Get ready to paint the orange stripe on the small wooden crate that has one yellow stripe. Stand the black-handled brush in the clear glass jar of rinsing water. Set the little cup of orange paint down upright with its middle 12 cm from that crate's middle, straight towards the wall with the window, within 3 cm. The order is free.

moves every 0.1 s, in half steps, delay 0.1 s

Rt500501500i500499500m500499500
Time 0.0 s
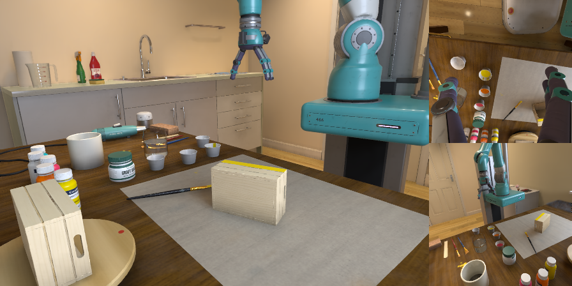C516 R524505463500600500577500436106t500437622i510562623m490562623e578411455

R490506494500504500500t500509500i500491500m500491500
R476514488500510500500t500512500i500488500m500488500
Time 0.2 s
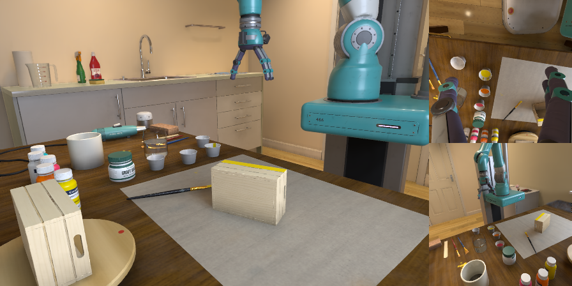C516 R524505463500600500576500436106t500437622i510561623m490561623e578411455

R459524478500520500500t500511499i500489499m500489499
R447534471500530500500t500508499i500490499m500490499
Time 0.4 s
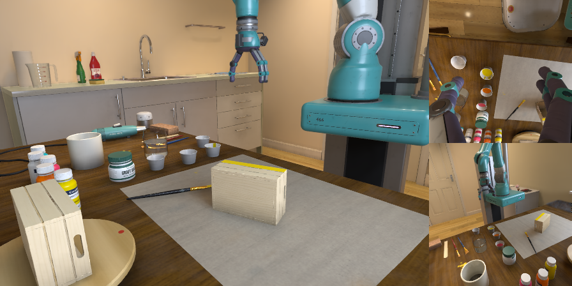C516 R521507462500600500573500432091t500446623i510552624m490552624e575411455

R441536466500536500500t500507500i500490500m500490500
R442534468500538500500t500506500i500495500m500495500
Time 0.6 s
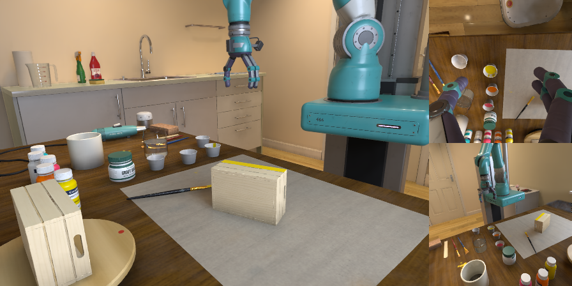C516 R515511458501600500564500424081t500451622i510547623m490547623e569413454

R446534469499538502500t500506500i500496500m500496500
R449532470499538502500t500499501i500496500m500496500
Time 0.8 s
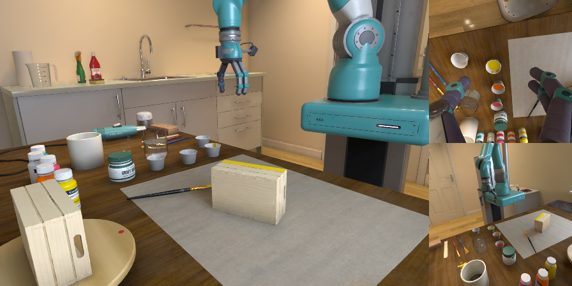C516 R509514455501600500553500415074t500455622i510543623m490543623e562416453

R449530472501538502500t500512501i500485500m500485500
R449530472500536500500t500502500i500499500m500499500
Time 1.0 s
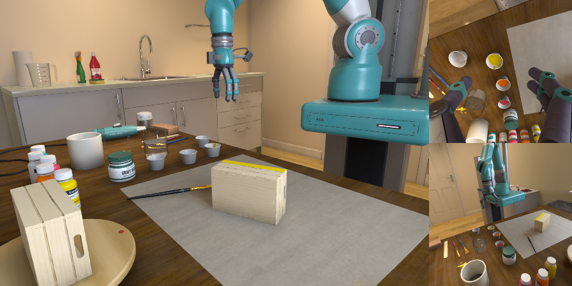C516 R503517452500600500540500409071t500455623i510540623m490540623e556419452

R449532472498536501500t500511499i500494500m500494500
R449532472499538502500t500497499i500506500m500506500
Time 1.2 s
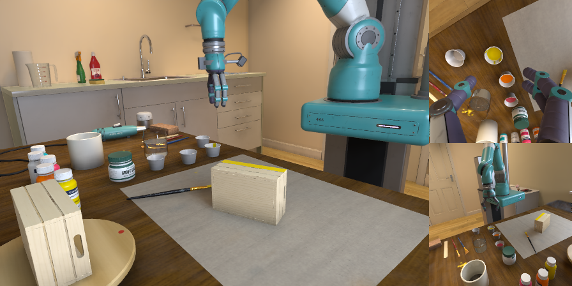C516 R498521449501600500528500404060t500461623i510536623m490536623e551423451

R449532472501538502500
R447536471501536502500
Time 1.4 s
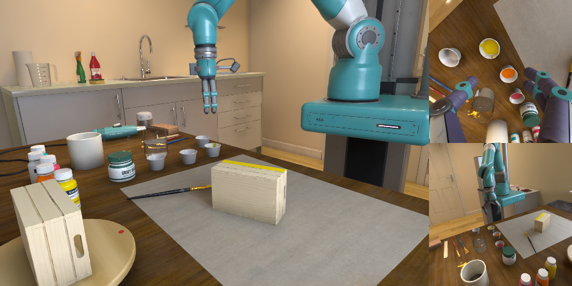C516 R493524446500600500514500401061t500462623i510537623m490537623e546427449

R447546471500536500500
R451554472500536500500
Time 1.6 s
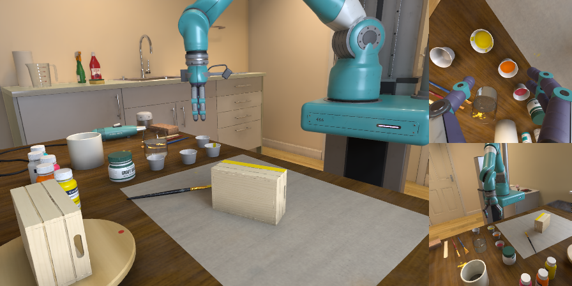C516 R487529443501600500500500400067t500459622i510540623m490540623e541431448

R463552479499528502500
R479544489499516502500
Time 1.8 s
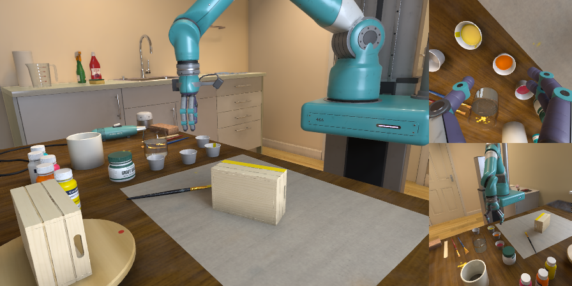C516 R482535440501600500487501401067t500458622i510540623m490540623e535438446

R491528496
hold
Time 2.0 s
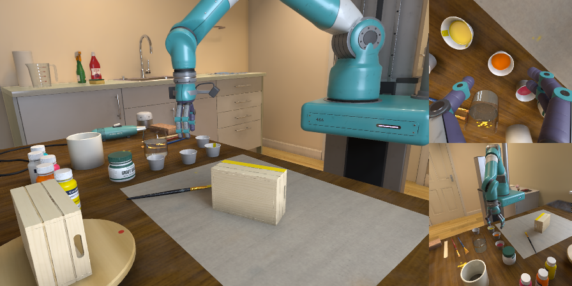C516 R480539439500600500483500401067t500458622i510540623m490540623e532442445

hold
hold
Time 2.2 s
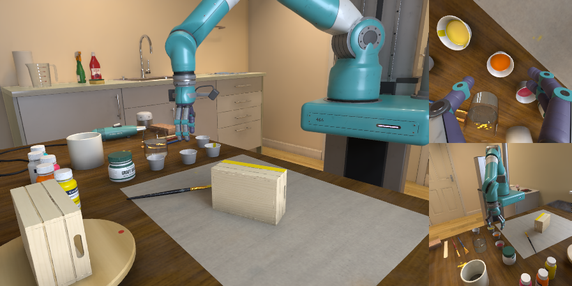C516 R480540439500600500483500401067t500458622i510540623m490540623e532443445

hold
R500518500t500502500
R500538500t500507500i500496500m500496500
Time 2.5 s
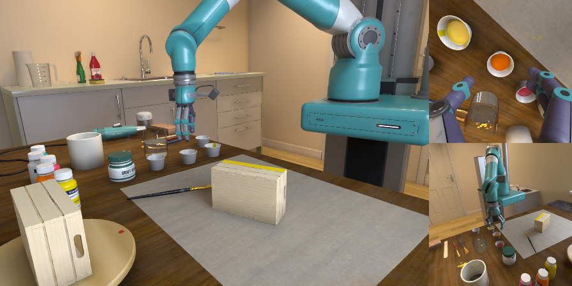C516 R480539439500600500483500401067t500458622i510540623m490540623e532443445

R500552500t500503500i500498500m500498500
R500556500t500506500i500496500m500496500
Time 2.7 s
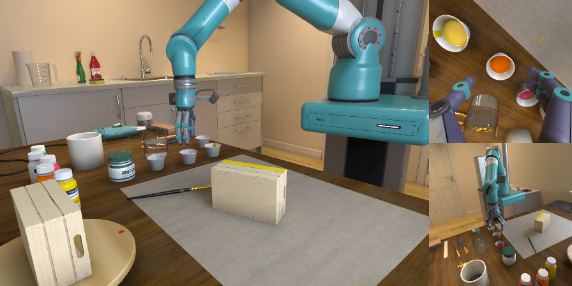C516 R480543439500600500483500401065t500461622i510540623m490540623e530445445

R500548500t500499500i500499500m500499500
R500536500t500503500i500495500m500495500
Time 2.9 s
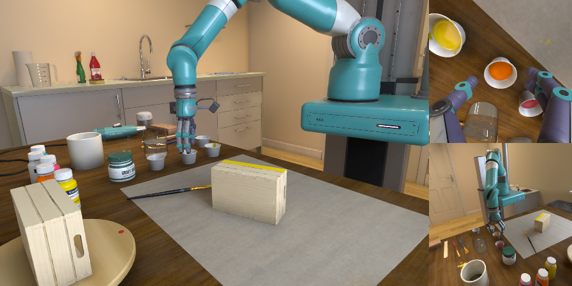C516 R480549439500600500483500401060t500463622i510538623m490538623e528449444

R502518499t500497500i500501500m500501500
R500506500
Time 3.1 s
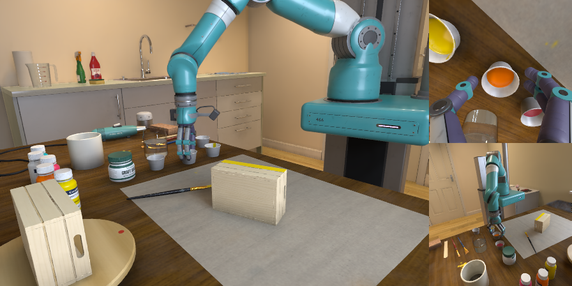C516 R480553439500600500483500401058t500464622i510537623m490537623e527451444

hold
hold
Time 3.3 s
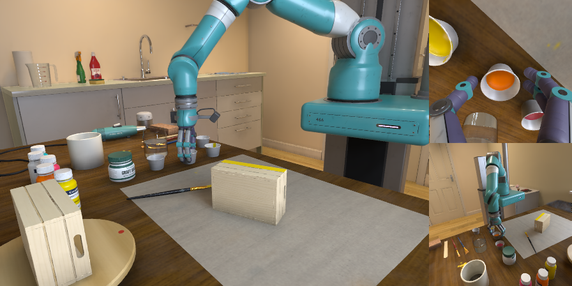C516 R480554439500600500483500401060t500462622i510537623m490537623e527452444

Rt500504500i500496500m500496500
Rt500512500i500488500m500488500
hold
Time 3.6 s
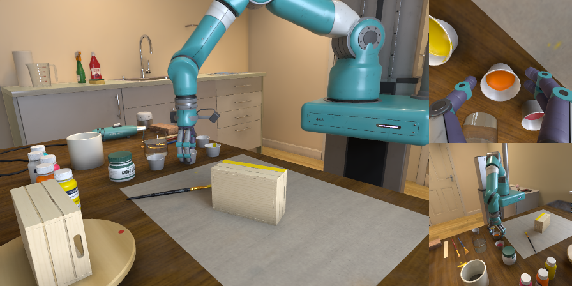C516 R480554439500600500483500401061t500462622i510537623m490537623e527452444

Rt500512500i500488500m500488500
Rt500502500i500498500m500498500
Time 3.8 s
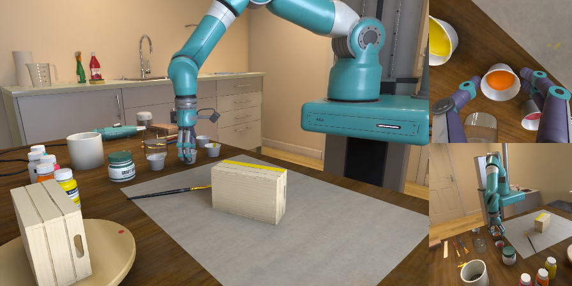C516 R480554439500600500483500401045t500470622i510529623m490529623e527452444

Rt500505499i500496499m500496499
Rt500506498m500495499
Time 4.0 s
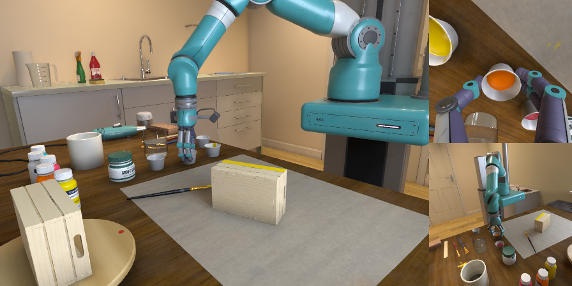C516 R480554439500600500483500401039t500473623i510525624m490527624e527452444

Rt500507498i500495499m500494499
Rm500494499
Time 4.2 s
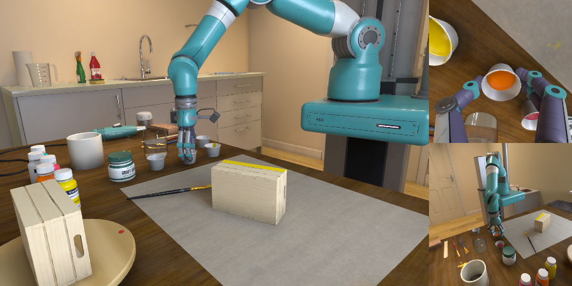C516 R480554439500600500483500401038t500474622i510525623m490526623e527452444

hold
hold
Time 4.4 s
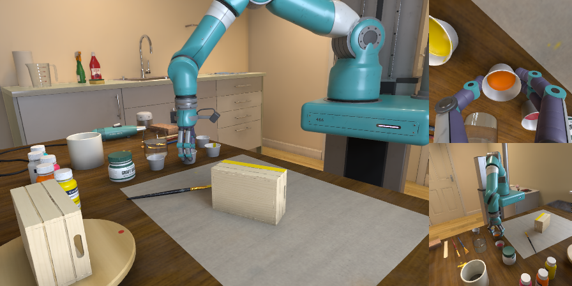C516 R480554439500600500483500401037t500474622i510525623m490526623e527452444

R500482500
R500462500500502500500
R502440499500504500500
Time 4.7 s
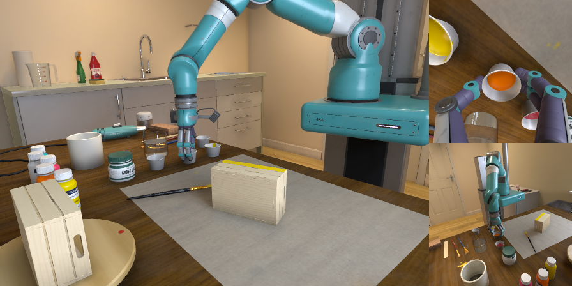C516 R480553439500600500483500401037t500474622i510525623m490526623e527451444

R503424495500506500500
R511412480500514500500
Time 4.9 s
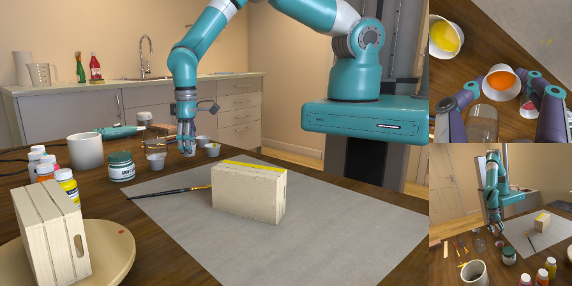C516 R480547439500600500482500402037t500474622i510525623m490526623e529447445

R521408463502524499500
R534424441502532499500
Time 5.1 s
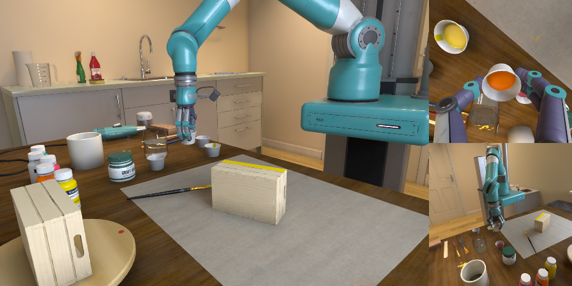C516 R481538437500600500477500403037t500474622i510525623m490526623e533441444

R545448420500534500500
R553474410499536498500
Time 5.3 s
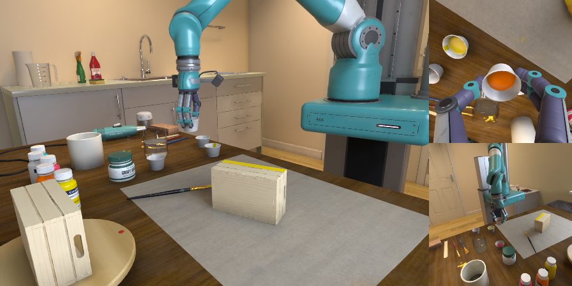C516 R484529431499600501466500406037t500474622i510525623m490526623e538435441

R555492405499538498500
R554500407498540501500
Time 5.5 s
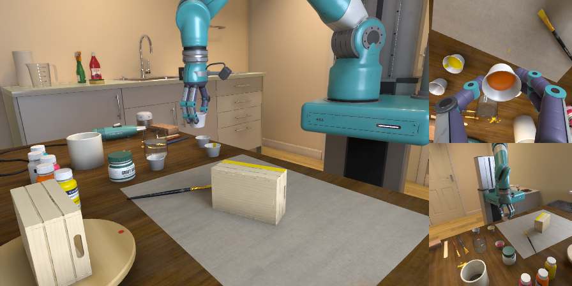C516 R490526421500600501454500411037t500474622i510525623m490526623e542432437

R553500410498540501500
R553500410498540499500
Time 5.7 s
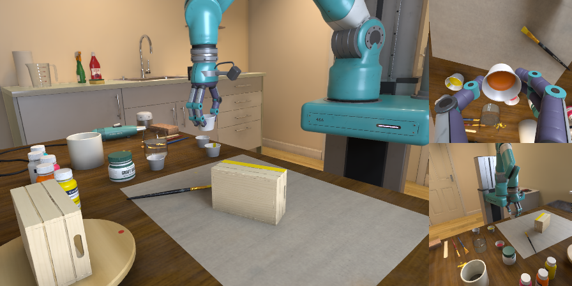C516 R496526411499600501442500419037t500474622i510525623m490526623e546431432

R551500412499538498500
R551500412500538500500
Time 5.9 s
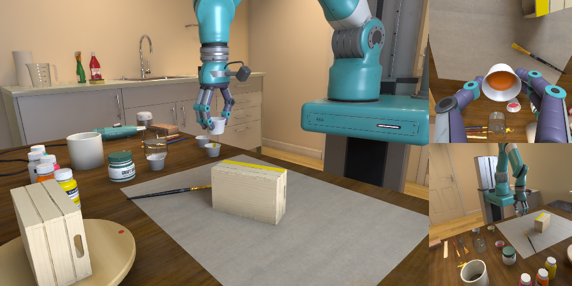C516 R501526402499600500431500428037t500474622i510525623m490526623e548430427

R549500412498540501500
R551500412498540501500
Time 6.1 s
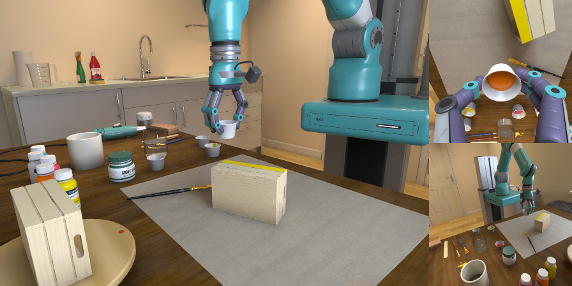C516 R507526392499600501421500438037t500474622i510525623m490526623e551430422

R553500410499540498500
R554502407499540498500
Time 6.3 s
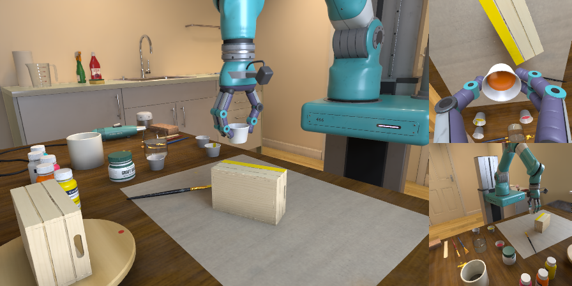C516 R512526383499600501413500451037t500474622i510525623m490526623e554431418

R554502405498538501500
R555504405498538501500
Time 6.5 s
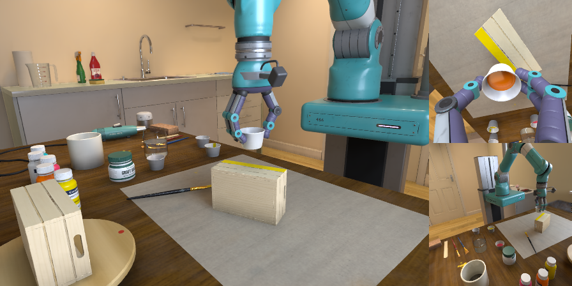C516 R518526373500600501407500464037t500474622i510525623m490526623e556433412

R555512405498536501500
R551536412498534501500
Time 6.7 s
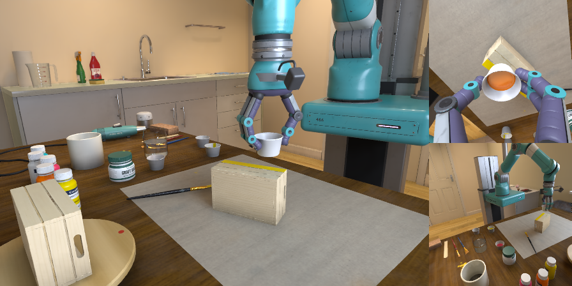C516 R524526362499600501403500477037t500474622i510525623m490526623e559436407

R543558427498530499500
R528570449498520499500
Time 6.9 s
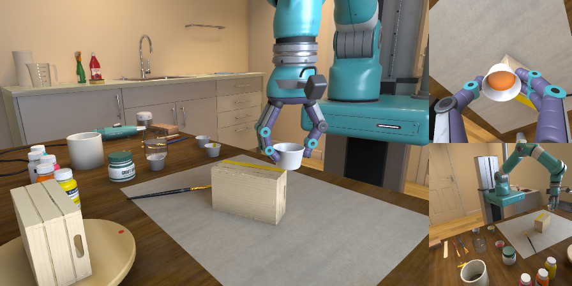C516 R529529353499600501401499490037t500474622i510525623m490526623e561441401

R515574471498512501500
R505562488
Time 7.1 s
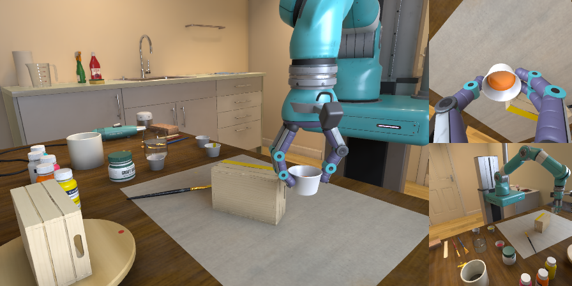C516 R533537347500600501400500498037t500474622i510525623m490526623e561447396

R503546497
R500524500
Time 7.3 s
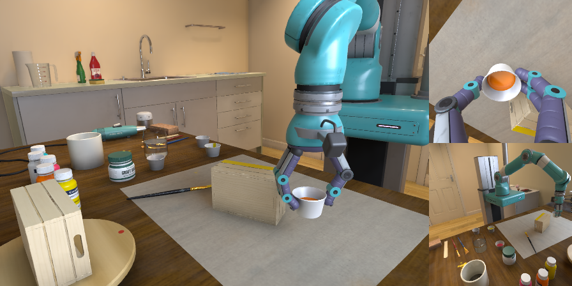C516 R534544345499600501400499500037t500474622i510525623m490526623e561452393

hold
R498500501
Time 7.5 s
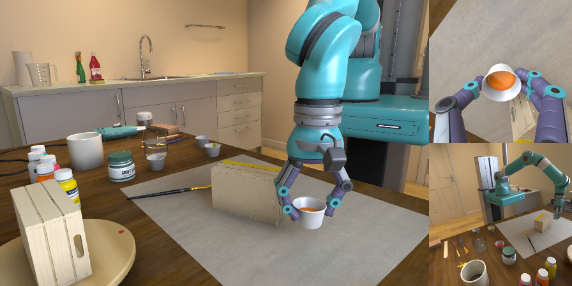C516 R534547345499600500400499500037t500474622i510525623m490526623e561453392

hold
R500502500
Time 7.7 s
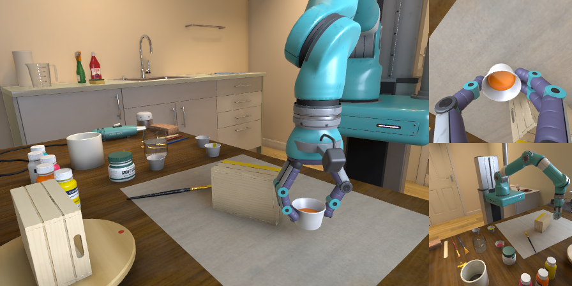C516 R534547345499600500400499500037t500474622i510525623m490526623e561453393

R504510501
R506520500
